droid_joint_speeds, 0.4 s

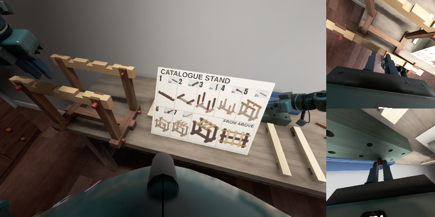R joints 63 67 -86 57 -40 40 109, 570 -503 869, 61 36 -71, -51 86 0, 13. L joints 101 72 -79 110 92 -97 38, 445 350 1127, 26 0 -97, 0 -100 0, 26. Torso joints 424. Base. Head 0 48. Camera 108 0 1350, 67 0 -74, 0 -100 0

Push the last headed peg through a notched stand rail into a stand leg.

[0.36, 0.16, -0.19, 0.22, -0.17, 0.08, 0.24, 1.00, 0.01, -0.01, 0.01, -0.01, 0.01, -0.01, 0.00, 0.76, -0.005, 0.000, 0.000, 0.000, 0.00, 0.00]
